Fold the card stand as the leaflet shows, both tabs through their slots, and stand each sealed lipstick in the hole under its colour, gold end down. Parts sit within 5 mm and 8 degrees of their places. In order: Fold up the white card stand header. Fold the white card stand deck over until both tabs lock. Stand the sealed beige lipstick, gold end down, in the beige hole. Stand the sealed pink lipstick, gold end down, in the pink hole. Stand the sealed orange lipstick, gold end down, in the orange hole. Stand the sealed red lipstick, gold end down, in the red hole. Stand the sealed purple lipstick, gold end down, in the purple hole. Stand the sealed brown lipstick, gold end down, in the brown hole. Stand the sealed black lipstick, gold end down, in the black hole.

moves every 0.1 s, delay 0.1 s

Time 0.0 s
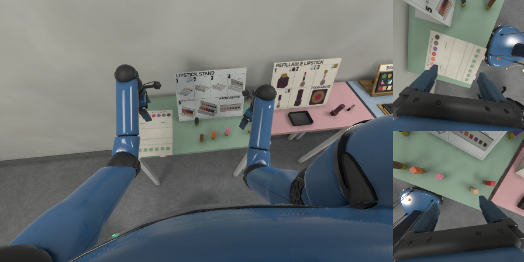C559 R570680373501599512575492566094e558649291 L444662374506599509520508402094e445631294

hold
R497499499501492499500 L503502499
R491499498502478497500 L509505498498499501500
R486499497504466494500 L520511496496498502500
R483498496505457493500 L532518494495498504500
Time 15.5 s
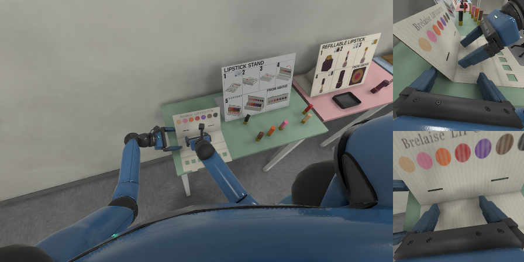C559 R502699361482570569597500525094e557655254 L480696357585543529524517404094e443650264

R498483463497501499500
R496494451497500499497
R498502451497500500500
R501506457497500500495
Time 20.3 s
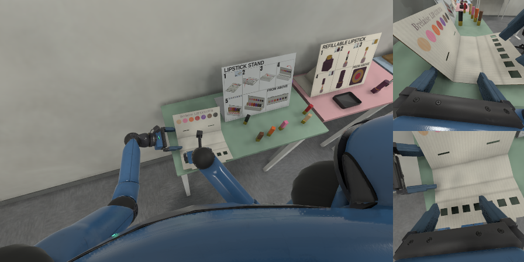C559 R503687329489589545597500524093e564654249 L480696356586543529524515404094e443650264

R509515462496500499500
R507526472
R504527484
R502521493
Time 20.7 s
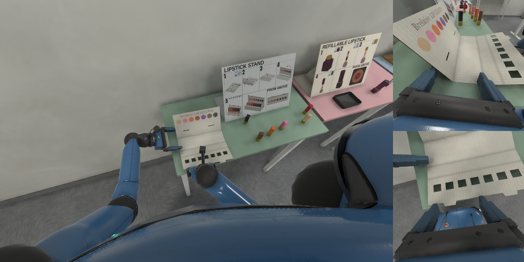C559 R506695314491590542597499523093e575650244 L480696356585543529524515404094e443650264

R501511498
hold
hold
hold
R498502507501500501500
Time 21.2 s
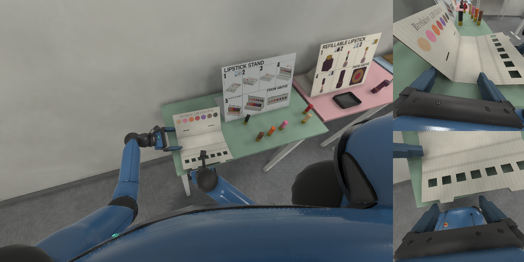C559 R507699313490591541597500524093e578650243 L480696356585543529524515404094e443650264

R497502513504500501500
R498495513507500501500
R498486511511500502500
R496478516517500504500
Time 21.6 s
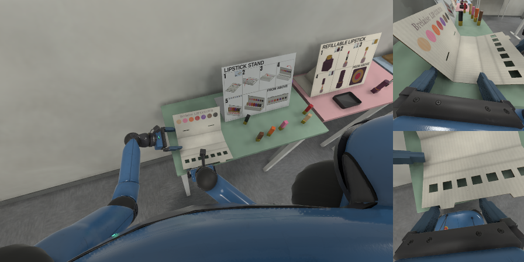C559 R506698317489588547597500524093e577650243 L480696356585543529524515404094e443650264

R495473521520500505500
R494473524515500504500
R494476527508500502500
R493480531
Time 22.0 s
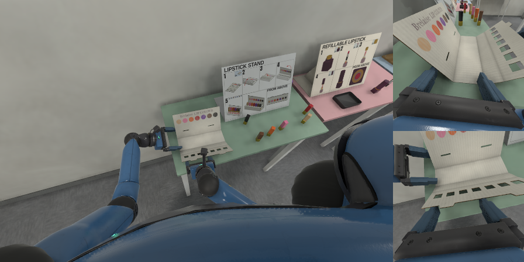C559 R504687324484573566597500523093e581649243 L480696356585543529525515404094e443650264

R491485534501500500496
R491491537
R492498538
R492505536504500501500
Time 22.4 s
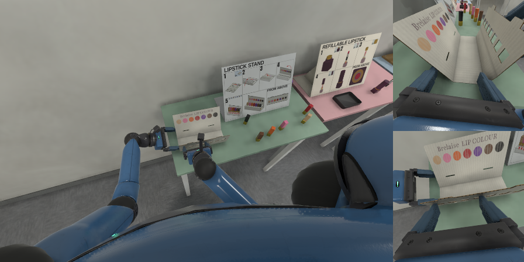C559 R501681339484571568597499524093e569652246 L480696356585543529525515404094e443650264

R492512532507500502500
R495517522506500502500
R498519512504500501500
R500519502
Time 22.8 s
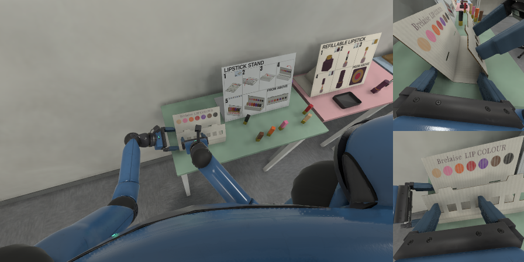C559 R497685352482565574597500524089e562654251 L480696356585543529525515404094e443650264

R502516496
R502514494
hold
hold
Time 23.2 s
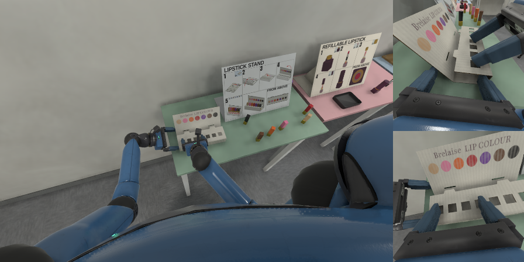C559 R497690352481563575597500524089e563654250 L480696356585543529525515404094e443650264

hold
hold
R501501500 L501507498
R501498500 L501507497502500503494
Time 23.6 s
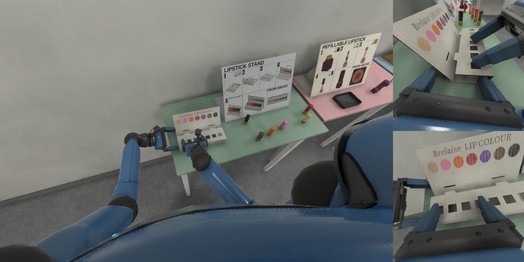C559 R497690352481564575597500524089e563654250 L480696356585543529525515404094e443650264

L501508496
R500501500 L502508494501501502488
R500503500 L502508493
R500504499 L502508494502500503488
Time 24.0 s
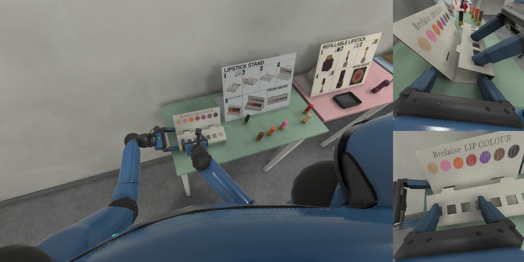C559 R498689352482564575597500524089e563654249 L480696355585543529525515404088e443650262

R500504500 L502508495
R500505501 L501508496501501502494
R500504501 L502508495501501502500
L501508495
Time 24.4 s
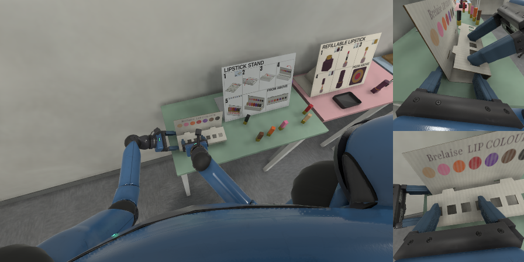C559 R497690352481564575597500524089e563654250 L481697354585543529524516404071e444651261

L501508495501500502494
hold
L501508498
hold
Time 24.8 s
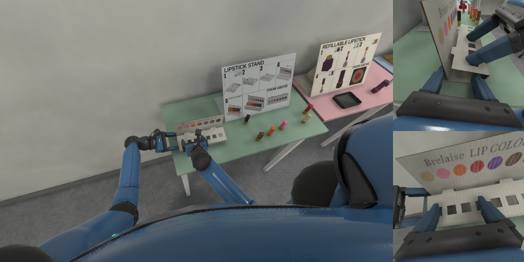C559 R497690352481564575597500524089e563654250 L481697353585543530525516405064e444651260

hold
L501508497500501503497
hold
hold
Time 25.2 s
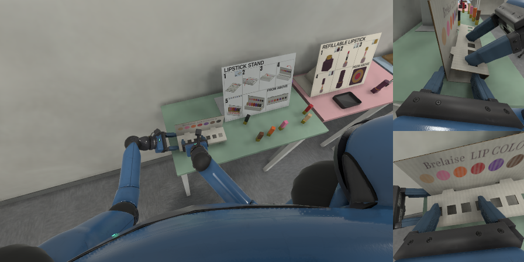C559 R497690352481564575597500524090e563654250 L481697353585543529525516404061e444651260

R499503504
R499504507
R499505506 L501508498
hold
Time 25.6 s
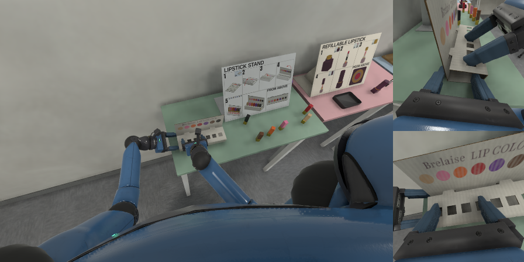C559 R497690353481564574597500524089e562654251 L481697353585543529525516404062e444651260

R500506504
R500507504
hold
R500508503
hold
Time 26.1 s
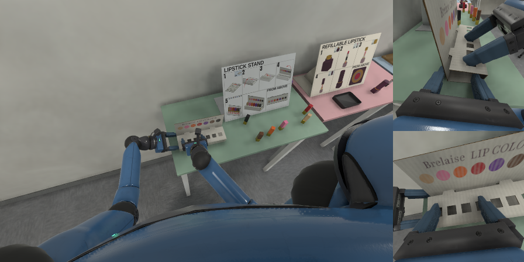C559 R497691353481564575597500524089e562654251 L481697353585544529525516404062e444651260

R500509503
R500509503
R500509503
R500507504
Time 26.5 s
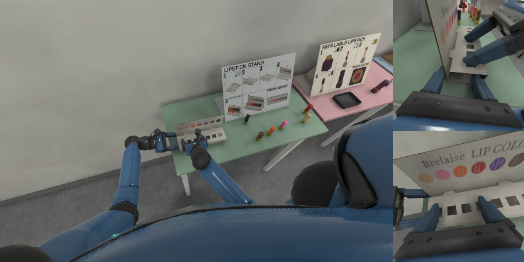C559 R497691353481564575597500525089e562654251 L481697353585544529525516404061e444651260

hold
R500505503
hold
hold
R501501499
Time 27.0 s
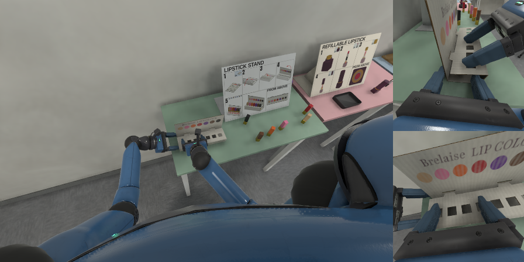C559 R497692353481564575597500525089e562654251 L481697353585543529525516404061e444651260

R502497495499500500500
R502495496
R501495499
R500499500
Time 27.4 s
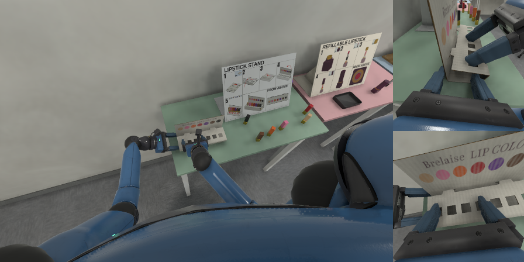C559 R498690352481564574597500525089e563654249 L481697353585543529525516404061e444651259

R500503501
hold
hold
hold
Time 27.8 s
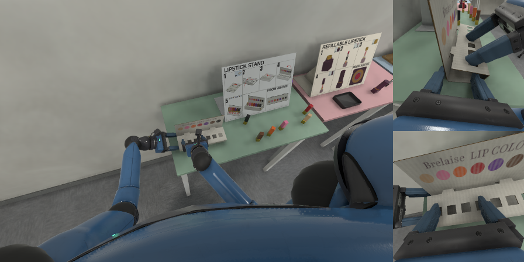C559 R498690352481564574597500525089e563654250 L481697353585543529525516404061e444651260

R499503506
R498504509
R498504508
R499505506
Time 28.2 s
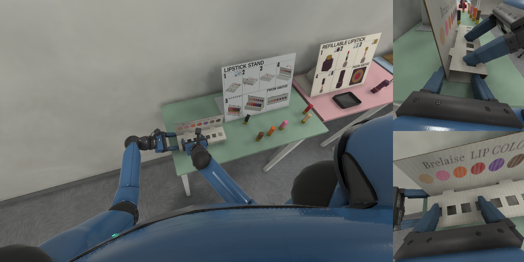C559 R497690353481564574597500525089e562654251 L481697353585543529525516404062e444651260

R499506505
hold
R499507504
R499508504
hold
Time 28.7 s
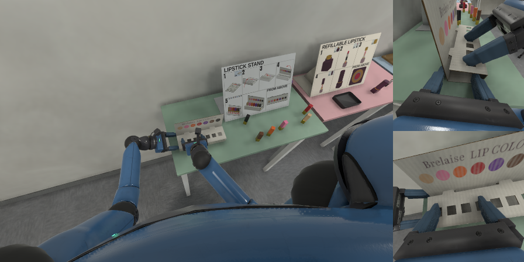C559 R497691354481564575597500525089e562654251 L481697353585544530525516404062e444651260

R499509504
R499510504
hold
R499509505
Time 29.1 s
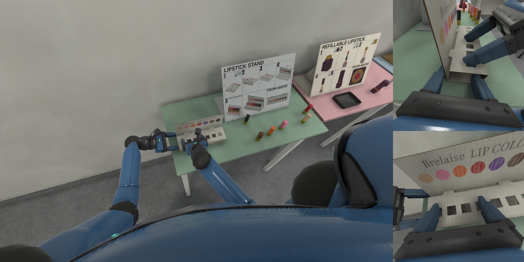C559 R497691353480564574597500525089e562654251 L481697353585544529525516404061e444651260

hold
R500505505
hold
hold
R501501499
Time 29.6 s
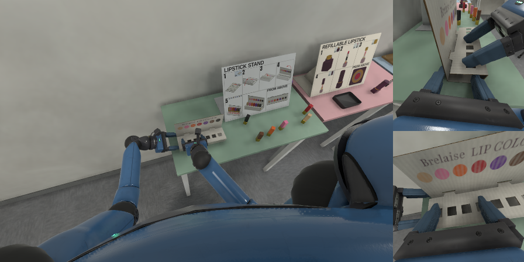C559 R497692354480564574597500525089e562654251 L481697353585544529525515404062e444651260

R502498495500500500500
R501495496
R501494499
R500499500
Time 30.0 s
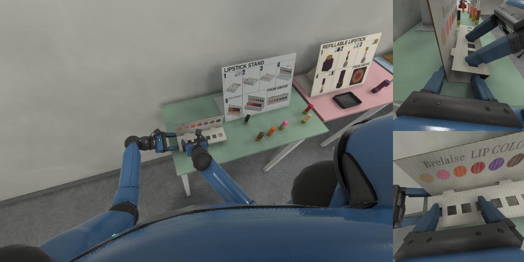C559 R497690352480564574597500526090e563654249 L481697353585543529525516404061e444651260

R500503501
hold
hold
R499504507
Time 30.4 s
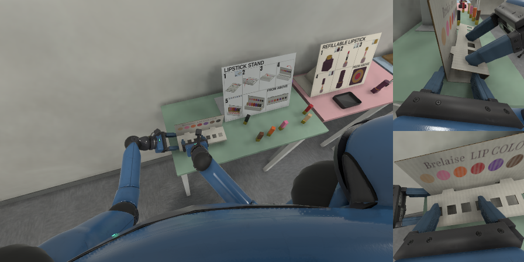C559 R497690352480564574597500525089e563654249 L481697353585543529525516404061e444651260

R498505511
R498505509
hold
R499506505
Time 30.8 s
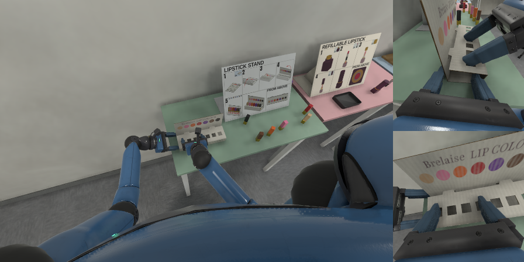C559 R497690354480564574597500526089e562654251 L481697353585543530525515404063e444651260

R499507505
hold
R499508505
R499509505
R499510505
hold
R499511505
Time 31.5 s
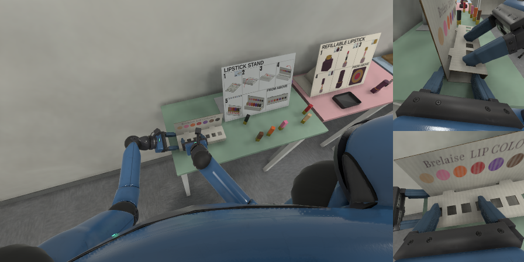C559 R497691354480563575596500526089e562654251 L481697354585544530525515405063e444651261

hold
R499510506
hold
hold
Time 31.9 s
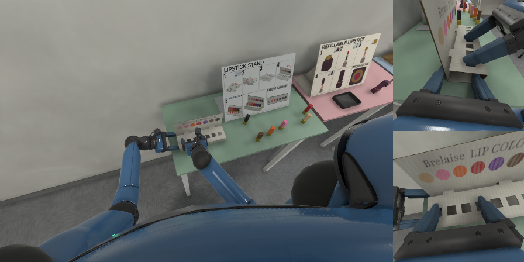C559 R497691354480563575596500526089e562654251 L481697354585544530525515405062e444651261

R500506501
R502502496498500499500
R501498496
R501495498500500500500
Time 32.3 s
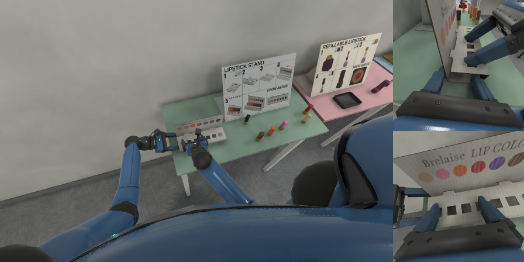C559 R497690352480565574596500527089e563654249 L481697352585543529525516404061e444651259

R500498500
R500502501
hold
R500503501
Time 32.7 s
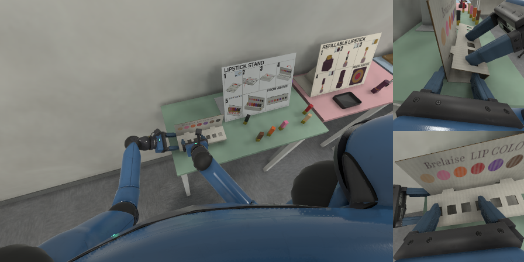C559 R497690352480564574596500527089e563654249 L481697353585543529525516404061e444651260

hold
hold
hold
R499503506
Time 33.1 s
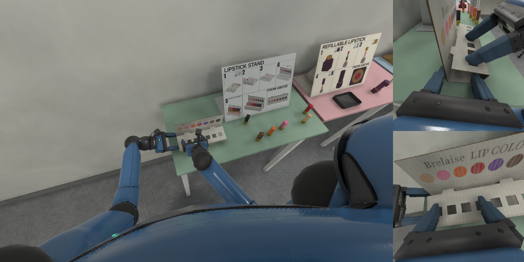C559 R497690352480564574596500527089e563654249 L481697353585543529525516404061e444651259

R498505510
R498505508
R499506505
hold
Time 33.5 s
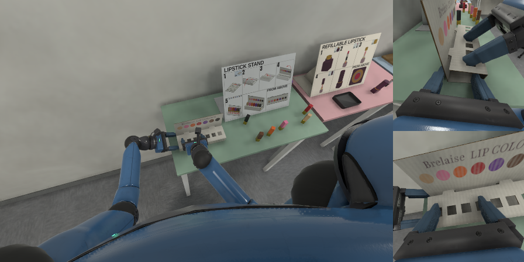C559 R497690354479564574596500527090e562654251 L481697353585543530525516404062e444651260

R499507504
hold
R499508504
R499509504
hold
R500510504
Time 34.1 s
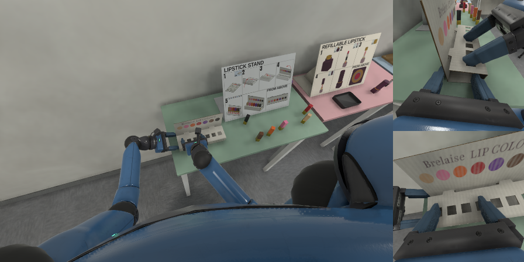C559 R497691354479563574596500527090e562654251 L481697353585544530525516405062e444651260

hold
R499510505
R499508505
hold
